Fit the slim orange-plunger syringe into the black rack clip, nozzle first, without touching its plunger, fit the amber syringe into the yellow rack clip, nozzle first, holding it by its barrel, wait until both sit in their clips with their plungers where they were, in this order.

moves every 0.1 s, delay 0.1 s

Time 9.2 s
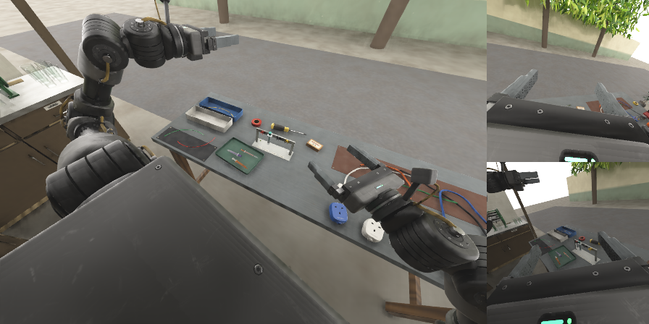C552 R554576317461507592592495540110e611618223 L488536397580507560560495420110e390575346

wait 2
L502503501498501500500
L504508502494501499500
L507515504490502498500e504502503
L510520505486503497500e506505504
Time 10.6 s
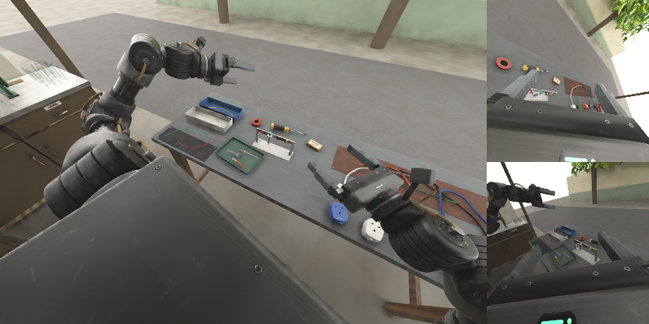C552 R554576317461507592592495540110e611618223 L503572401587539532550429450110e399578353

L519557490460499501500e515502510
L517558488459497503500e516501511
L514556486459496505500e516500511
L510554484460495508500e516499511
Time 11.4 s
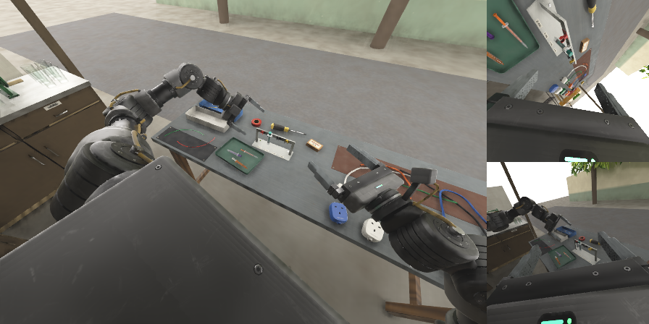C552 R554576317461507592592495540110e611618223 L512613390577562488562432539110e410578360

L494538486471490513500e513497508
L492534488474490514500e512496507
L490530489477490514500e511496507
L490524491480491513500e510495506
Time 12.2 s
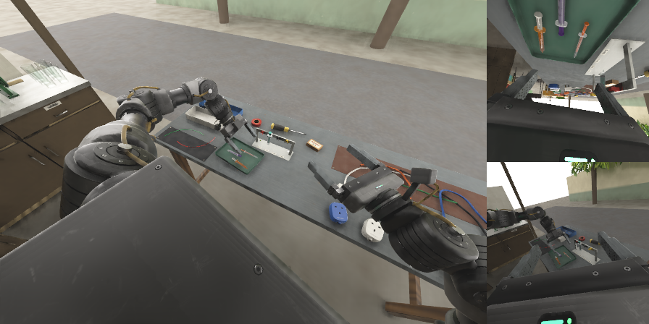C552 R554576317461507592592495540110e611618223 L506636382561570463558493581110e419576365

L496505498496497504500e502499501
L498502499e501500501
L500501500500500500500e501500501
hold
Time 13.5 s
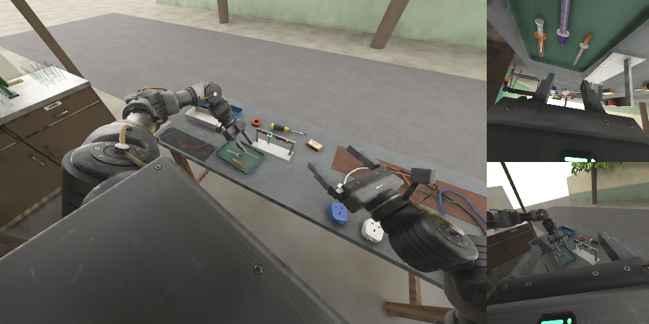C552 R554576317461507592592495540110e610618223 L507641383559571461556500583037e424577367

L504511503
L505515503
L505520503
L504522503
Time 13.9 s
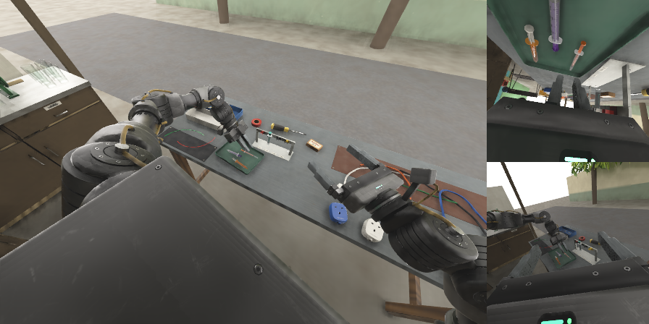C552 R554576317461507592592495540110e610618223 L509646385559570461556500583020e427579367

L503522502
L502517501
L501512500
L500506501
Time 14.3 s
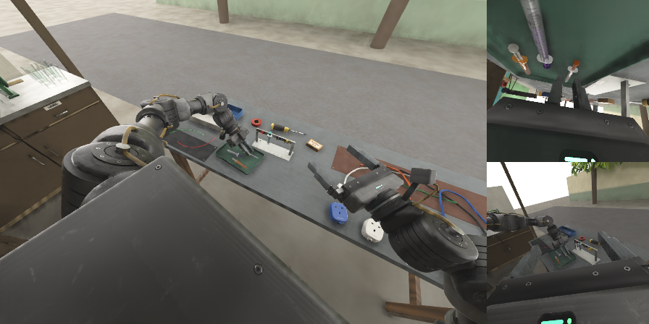C552 R554576317461507592592495540110e610618223 L510654385559570460556500583020e432583367

L500503500
L500501500
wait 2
L500500500
L500500500500500501481
hold
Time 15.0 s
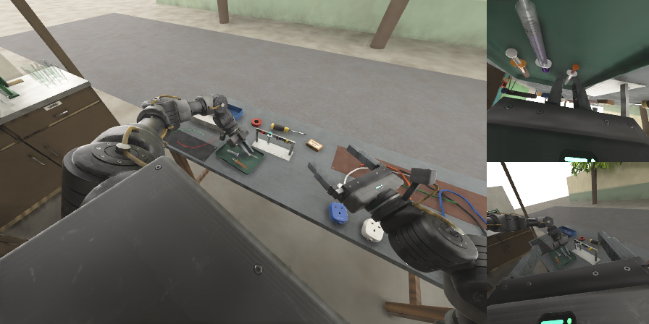C552 R554576317461507592592495540110e610618223 L510655385559571461555500583019e432583367

hold
hold
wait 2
L500499500
L500497500
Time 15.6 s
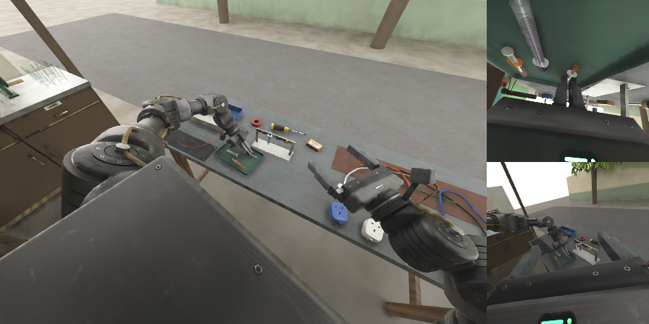C552 R554576317461507592592495540110e610618223 L510655385559571461555500583006e432583367

L500493500
L501486499502501499500
L502478498505503498500
L503475498510506497500
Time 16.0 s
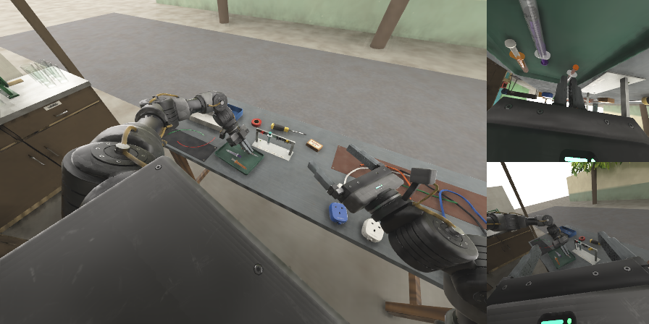C552 R554576317461507592592495540110e610618223 L510650385559571462557497582006e430581367

L503476497514509497500
L505479496517510497500
L506481496518510497500
L506483496518510497500
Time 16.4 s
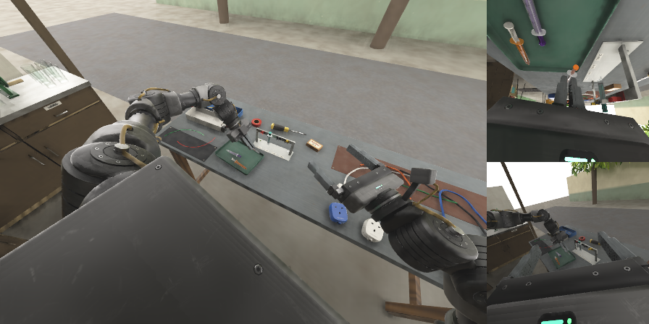C552 R554576317461507592592495540110e610618223 L512642384557576469565480573006e425577367

L507485496518510497500
L508487496518510498500
L510489495518510498500
L510490495518510499500
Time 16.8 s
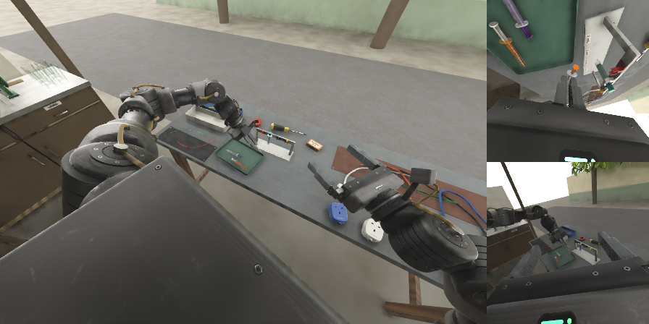C552 R554576317461507592592495540110e610618223 L515636382557581483574459553006e421574367

L510492496518510500500
L510493496518510500500
L511495496518510501500
L511497496518509501500
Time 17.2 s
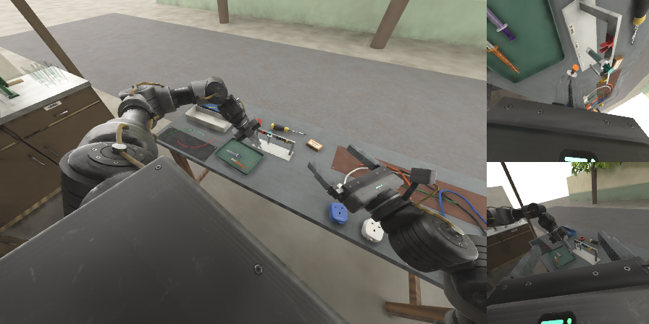C552 R554576317461507592592495540110e610618223 L519633381555583494579449533006e422573367

L511498496518509502500
L511499496518510502500
L511499497518510503500
L511500498518510503500
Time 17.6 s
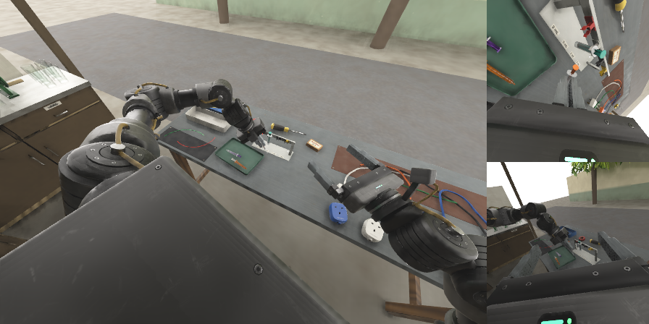C552 R554576317461507592592495540110e610618223 L523633379553584508584446509006e425574368

L511501498518510504500
L511503499518510504500
L511504499518510504500
L511505500518509505500
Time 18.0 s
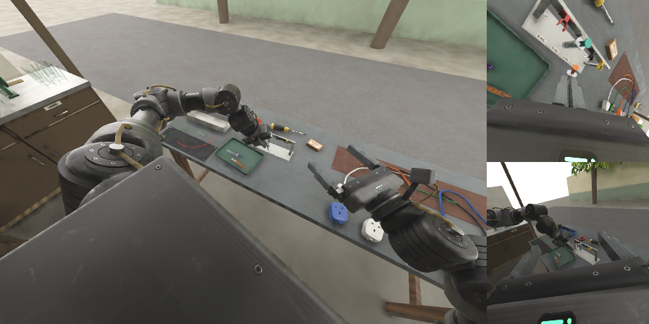C552 R554576317461507592592495540110e610618223 L527633379551583522586451484006e430575369

L511505501518509506500e517504504
L510505502517510506500
L510505502517510506500
L508507503517510507500
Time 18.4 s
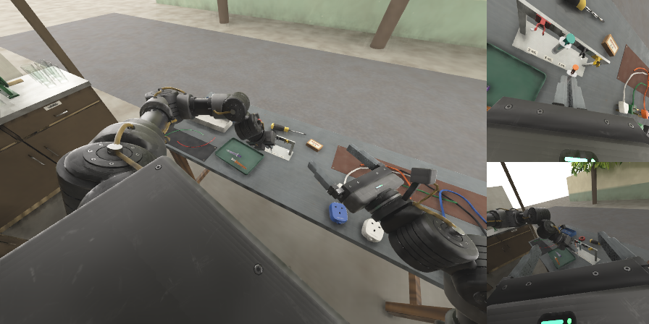C552 R554576317461507592592495540110e610618223 L532635379549580535585465462006e436577370

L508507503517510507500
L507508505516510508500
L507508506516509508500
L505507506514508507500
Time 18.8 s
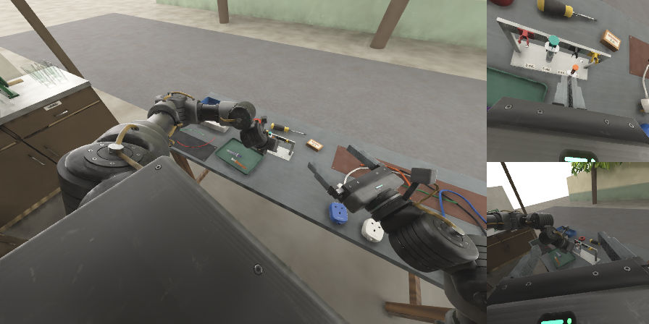C552 R554576317461507592592495540110e611618223 L535638381546576546581485444006e442581370

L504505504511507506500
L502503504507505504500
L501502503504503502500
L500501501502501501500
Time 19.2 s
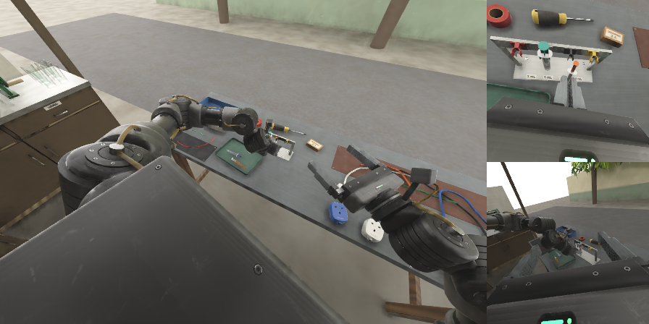C552 R554576317461507592592495540110e611618223 L536640383545572552577499436006e444583370

hold
hold
hold
hold
L502500503502501498500
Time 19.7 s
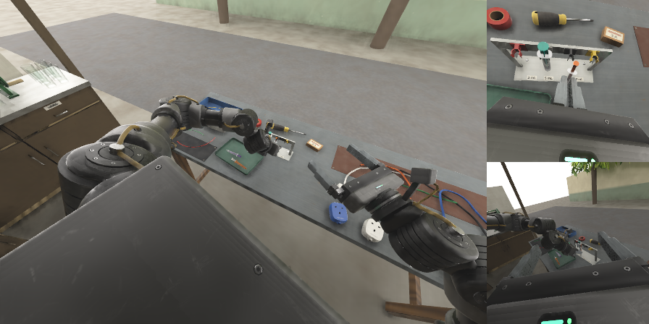C552 R554576317461507592592495540110e611618223 L536641383545572553576500435006e444583369

L504500506504501496500
L505501508505500496500
L505499508505500496500
L504500507504500497500
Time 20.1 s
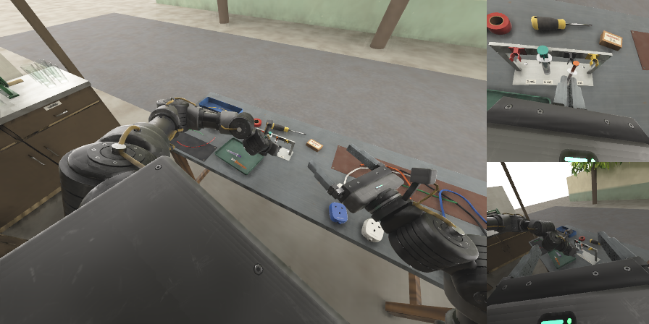C552 R554576317461507592592495540110e611618223 L538641385548567556576500435006e441585368

L503500506
L502499505
L502499504
L503500505
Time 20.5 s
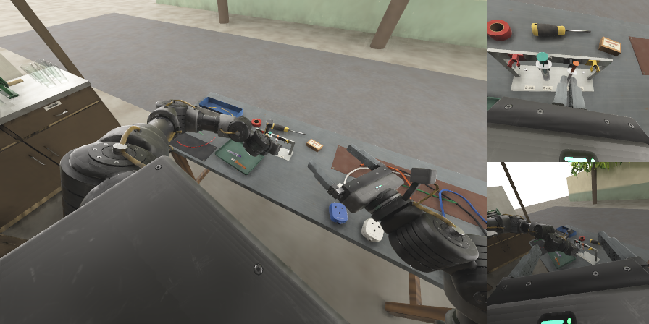C552 R554576317461507592592495540110e611618223 L539641388549565558576500435006e440586368

L503500505499500501500
L503500504498500501500
L502499504498500501500
L501501503497500501500
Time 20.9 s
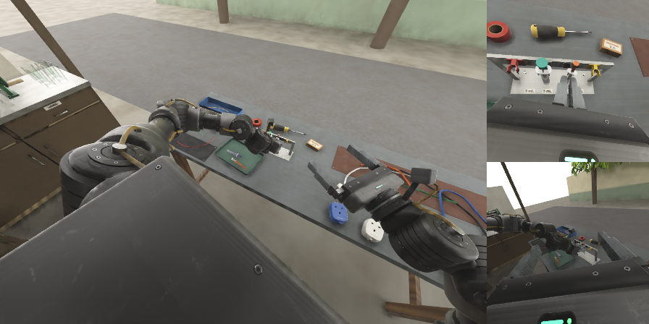C552 R554576317461507592592495540110e611618223 L540641389549566557576500435006e441585368

R500500500 L500503501497500502500
L499505499499500501500
L499505499
L499504499
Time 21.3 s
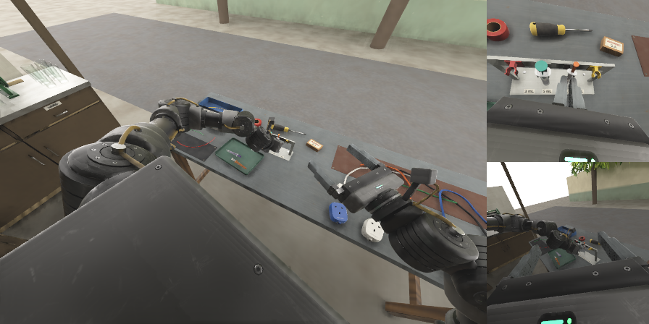C552 R554576317461507592592495540110e610618223 L540641390548568555576500435006e443585369

L499503499500500500500
hold
hold
hold
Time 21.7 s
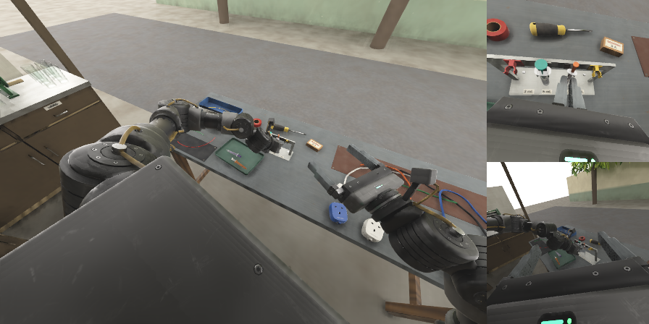C552 R554576317461507592592495540110e611618223 L541642390549567556576500435006e442585368

L499503499500500501516
hold
hold
hold
L497499496
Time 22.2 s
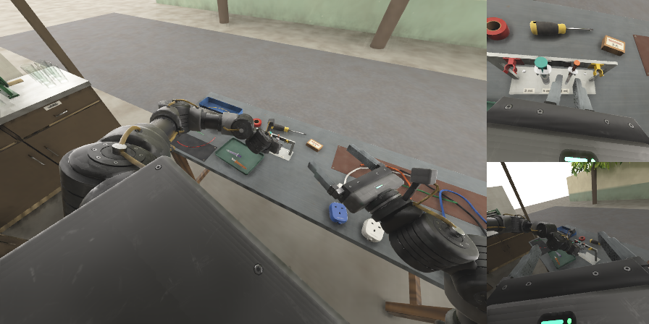C552 R554576317461507592592495540110e611618223 L540643390548567556576500435022e442586368

L491498490
L484498484497499498500
L480497480492496495500
L479496480488494493500
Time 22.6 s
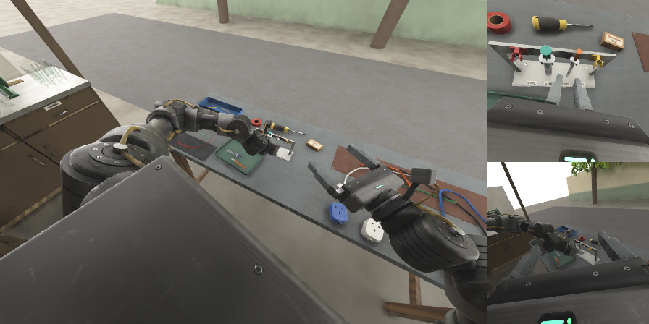C552 R554576317461507592592495540110e611618223 L535642384549568554577495437022e437585368

L480496481485492493500
L482497484483492493500
L483497487483492493500
L483497488483492494500
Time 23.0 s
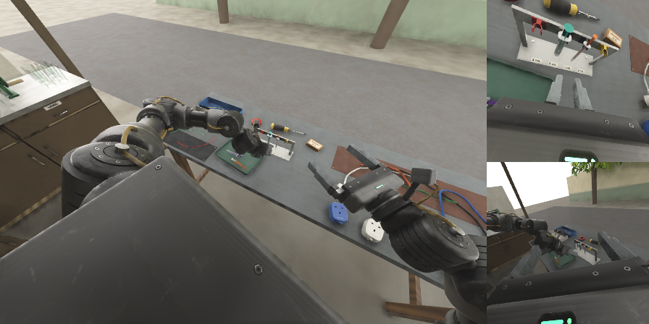C552 R554576317461507592592495540110e611618223 L528641378551574545581477447022e432583367

L482496488483492494500
L482496489482492495500
L483497490482492495500
L484497492482492496500
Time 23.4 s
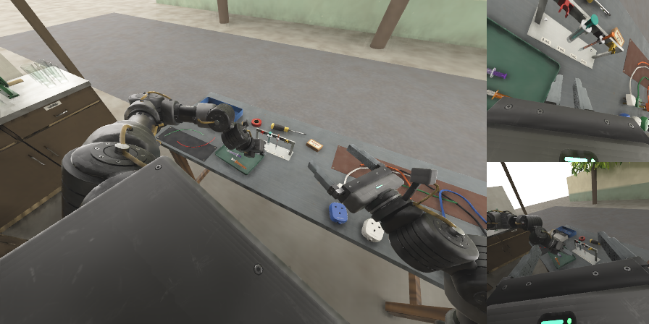C552 R554576317461507592592495540110e611618223 L521639373552579533584459464022e424578366

L484497493482492496500
L484496494482492496500
L485497495482492497500
L485498496482493498500
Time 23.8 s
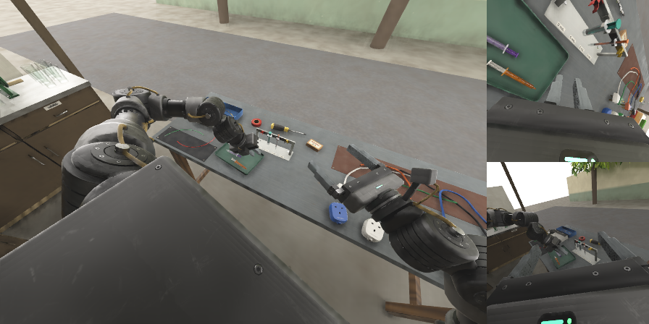C552 R554576317461507592592495540110e611618223 L514638371554582519584448486022e417574365

L486498496482493498500
L486498497482492498500
L486499497482492499500
L486499498482492499500
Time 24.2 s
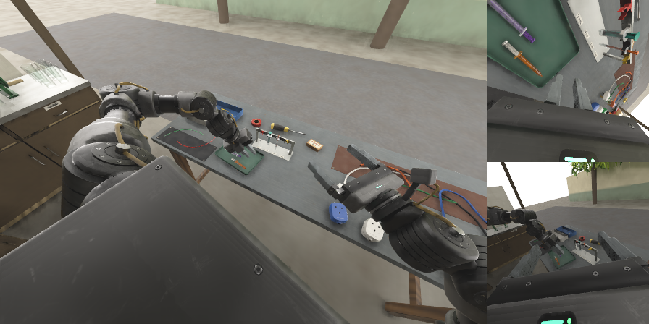C552 R554576317461507592592495540110e611618223 L509637369555584504583445508022e411570363

L488500498482492500500
L489500499482492501500
L489501500482492501500
L490501501482492501500
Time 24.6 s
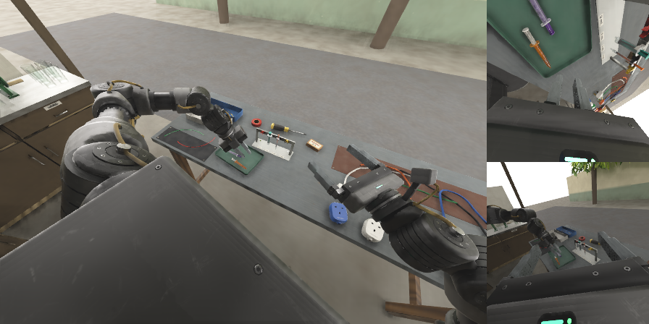C552 R554576317461507592592495540110e611618223 L504637369555583489581451531022e407568362

L490502500482492502500
L491502500482492503500
L492503501482491503500
L494505501482491503500
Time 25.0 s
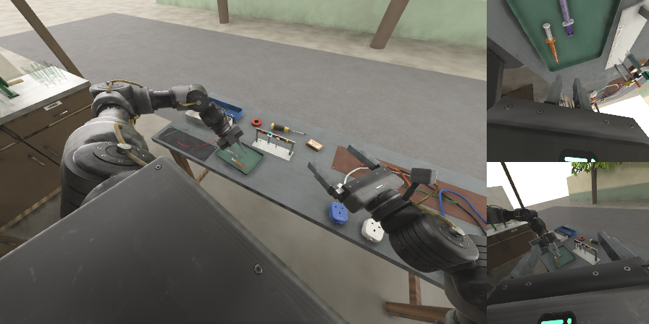C552 R554576317461507592592495540110e611618223 L500638369555580474578463551022e407567361

L494506501483492504500
L495507501483492504500
L496507502483492505500e511504505
L498508501484492505500
